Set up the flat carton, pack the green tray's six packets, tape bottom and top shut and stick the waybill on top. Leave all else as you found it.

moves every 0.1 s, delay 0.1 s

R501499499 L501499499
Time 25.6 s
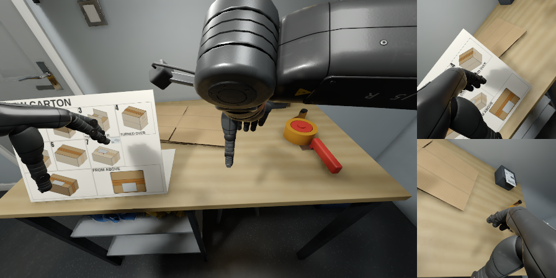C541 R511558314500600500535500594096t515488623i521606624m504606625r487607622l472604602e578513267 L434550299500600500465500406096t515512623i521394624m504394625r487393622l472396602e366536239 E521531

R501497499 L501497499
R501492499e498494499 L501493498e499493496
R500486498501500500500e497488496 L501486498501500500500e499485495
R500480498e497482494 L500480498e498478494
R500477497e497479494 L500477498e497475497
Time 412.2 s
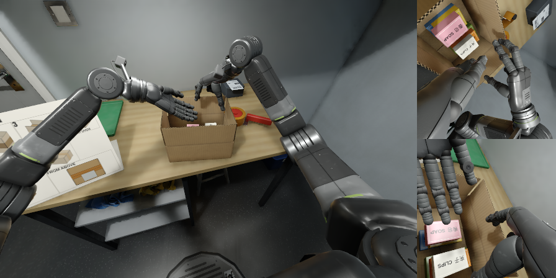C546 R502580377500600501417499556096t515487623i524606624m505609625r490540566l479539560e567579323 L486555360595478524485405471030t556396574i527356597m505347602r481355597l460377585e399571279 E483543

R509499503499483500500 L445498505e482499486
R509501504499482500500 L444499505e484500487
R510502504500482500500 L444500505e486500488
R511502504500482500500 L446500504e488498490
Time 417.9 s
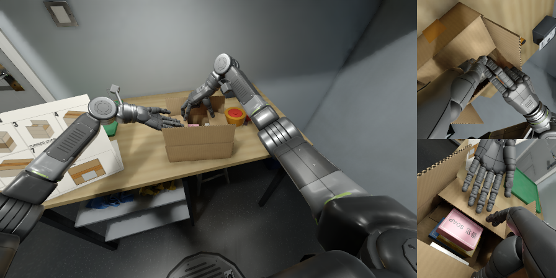C546 R490603382501600499401501488096t515488623i524606624m506607625r490540566l479539559e550577325 L473581367593477527485406470028t556396574i527356597m504350606r483356598l460377585e398585273 E483543

R494511498 L493494498m500494489r500498498
R496509499 L484477495m500493489r500499500
R498507499500500500500 L479466493501501502500m500496495
R499506498l500501501 L481469492503502504500m500498499r500502502
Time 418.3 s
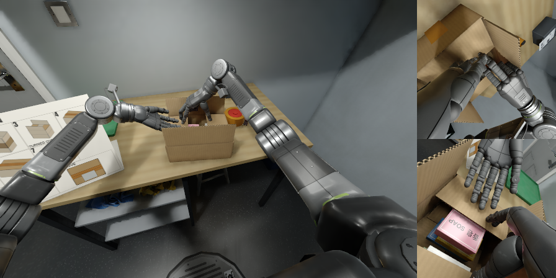C546 R488607382500600500401500488096t516489623i524606624m506606625r490540566l479539559e549579325 L469576366594477527485406470032t556396574i527356597m504343594r482354596l460377585e395581272 E483543

L486480493506504507500m500504507r500500499
Rt500505502 L490488493509505510500m500504508r500499499
L493493493511506512500m500504507r499500500
Rt500504501m501502500 L496498493512507513500r500501501
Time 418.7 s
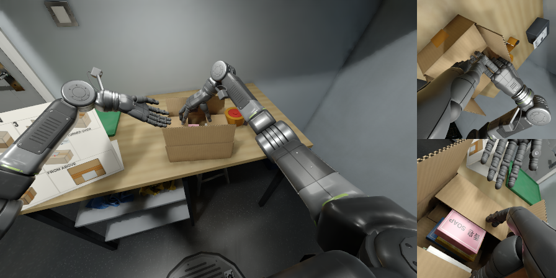C546 R488608382500600500401500488096t515490624i524606624m506605625r490540566l478539560e549580325 L464569363597485520494407463031t556396574i527356597m504345600r482354596l460377585e392577271 E483543

L497500493512508514500m500501501
Rt500503501 L498502493512507514500e495489500
Rm501503501 L498503493513507515500
L498503493513507515500
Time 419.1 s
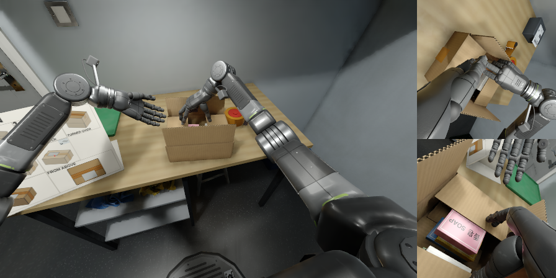C546 R488608382500600500401500488096t515489623i524606624m506605625r490540566l478539560e549580325 L463571360600502509506415448030t556396574i527356597m504346602r482355597l460377585e390573271 E483543

Rt500503501 L498503492513508515500
L499503492512508514500
Rt499502501 L499503492513508515500
Rm500501499 L499503492513507515500
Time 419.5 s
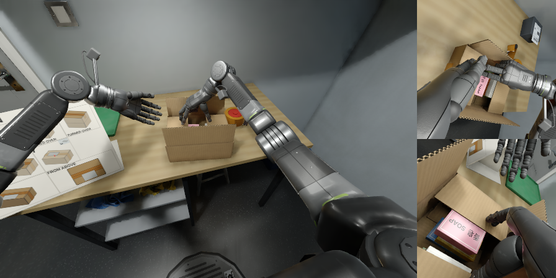C546 R488608382500600500401500488096t515489623i524606624m507607626r490540566l478539560e549580325 L462573357598518501515426434030t556396574i527356597m504346602r482355597l460377585e389571271 E483543

L499503492513507515500
Rt499502500 L500503492513507514500
L500503492513507514500
Rm499501500 L500503492513507515500
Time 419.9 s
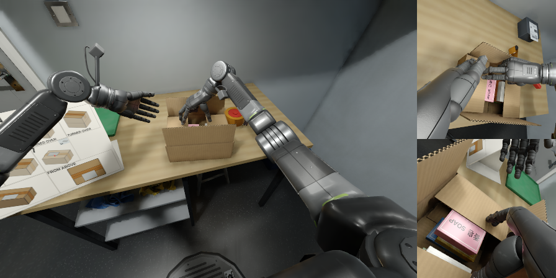C546 R488608382500600500401500488096t515488623i524606624m507607625r490540566l478539560e549580325 L462575354592538497521443421030t556396574i527356597m504346602r482355597l460377585e388569269 E483543

Rt500502501 L499503492512507515500
R500502499 L500503492512508515500
Rt500502500 L500503491512508515500
Rt500502500 L500503491513508515500
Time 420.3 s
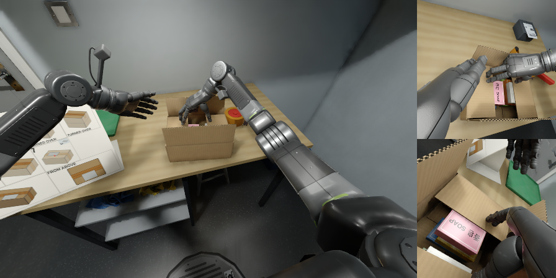C546 R488608382500600500401500488096t515488623i524606624m506607625r490540566l478539560e549580325 L461578351581559496522464409030t556396574i527356597m504346602r482355597l460377585e385567268 E483543

L500503491513507514500
Rm500500501 L501504491513507514500
L501504491513507515500e495495495
Rt500504500 L500504491513508515500e494494494
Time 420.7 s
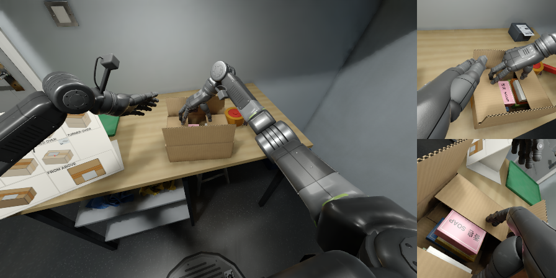C546 R488608382500600500401500488096t515488623i524606624m506607625r490540566l478539560e549580325 L461580348567574501518485403030t556396574i527356597m504346602r482355597l460377585e383566266 E483543

Rt500504501 L500504491513508515500
Rm500499500 L501504490512507514500
Rm500499499 L501504490513507514500
L501505491513507514500
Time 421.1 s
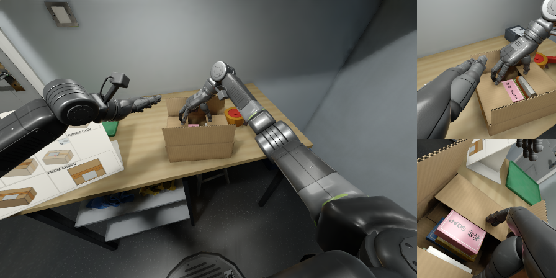C546 R488608382500600500401500488096t515489623i524606624m506607626r490540566l478539560e549580325 L460582345554584508510503401030t556396574i527356597m504346602r482355597l460377585e382565264 E483543

L502506491513507514500
L503506491513506514500
L503506491514506514500
Rm500499501 L503508492514506513500
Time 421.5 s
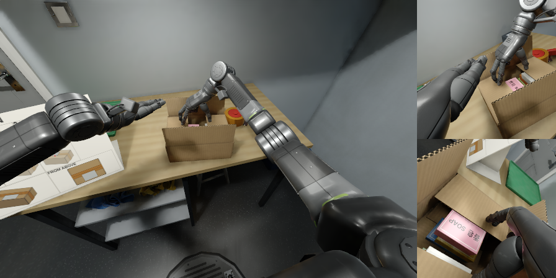C546 R488608382500600500401500488096t515489623i524606624m506607624r490540566l478539560e549580325 L460585342536591521497524403030t556396574i527356597m504346602r482355597l460377585e380566261 E483543

L503508493514505512500
L504508493515505512500
L505509493515504511500e499510495
L506510494516504510500
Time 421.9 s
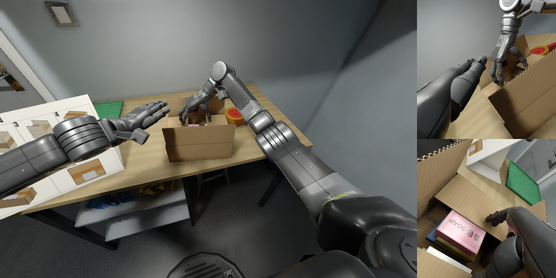C546 R488608382500600500401500488096t515489623i524606624m506607625r490540566l478539560e549580325 L461588341524591535486539409030t556396574i527356597m504346602r482355597l460377585e379569260 E483543

L507511495516503509500
L508512496517502509500
Rm500498501 L510513498518501507500
Rt501503500 L512515499520501505500
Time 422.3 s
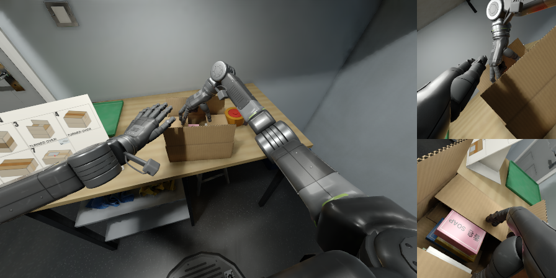C546 R488608382500600500401500488096t515489623i524606624m506607625r490540566l478539560e549580325 L463593339513582556475558422030t556396574i527356597m504346602r482355597l460377585e381579257 E483543

L514516500520501503500
L514518501521500503500e516541488
Rt500502501 L513519502520500502500e518539487
Rt500502501 L512520502518500502500e518537486
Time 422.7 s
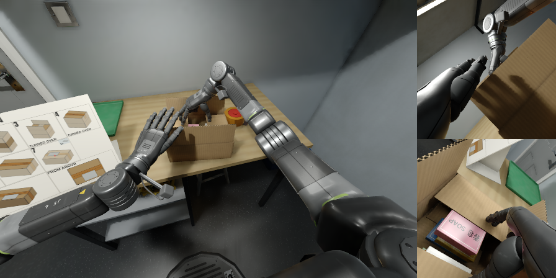C546 R488608382500600500401500488096t516490623i524606624m506607625r490540566l478539560e549580325 L468598340510567574472573438030t556396574i527356597m504346602r482355597l460377585e385591254 E483543

L509517501513500502500e515528488
Rt500502500 L505509500507500501500e509515493
Le503504498
hold
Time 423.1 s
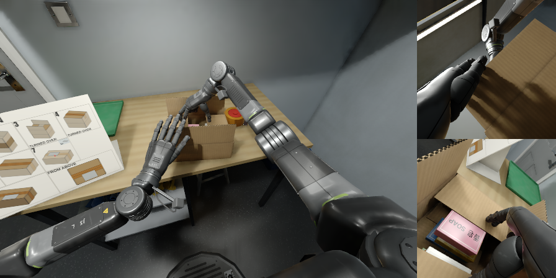C546 R488608382500600500401500488096t515490623i524606624m506606626r490540566l478539560e549580325 L471604342509552585470583452030t556396574i527356597m504346602r482355597l460377585e391602249 E483543

hold
hold
hold
hold
hold
hold
Rm500498500
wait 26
Rm500499501
hold
hold
hold
L501504501
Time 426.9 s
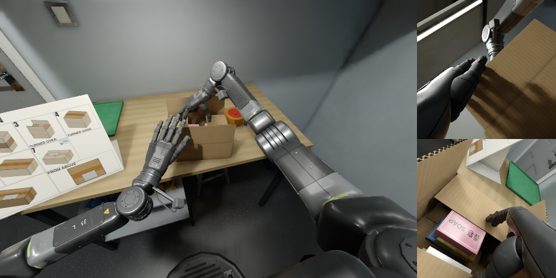C546 R488608382500600500401500488096t515490623i524606624m506606626r490540566l478539560e549580325 L471604342509552585470583452030t556396574i527356597m504346602r482355597l460377585e391602249 E483543

Rm500499500 L501509503
L501511506500501500500
L500509508501501500500
L500505512
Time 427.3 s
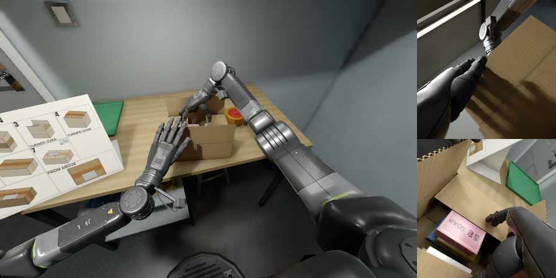C546 R488608382500600500401500488096t515490623i524606624m506606625r490540566l478539560e549580325 L471608344510552585470583453030t556396574i527356597m504346602r482355597l460377585e392604249 E483543

L499502516502500500500
L498501519503500501500i500499499
L497503521504500501500e507501508
L497507522504500501500
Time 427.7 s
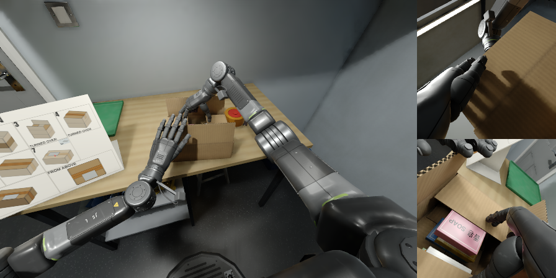C546 R488608382500600500401500488096t515490623i524606624m506606625r490540566l478539560e549580325 L471609351510548587469585457032t556396574i527353593m504346602r482355597l460377585e395605252 E483543

L497509522504499500500
L496512518503499500500i500503503l500501501
L495515512502499500500i500504504
Rm500498500 L493518503i500505505
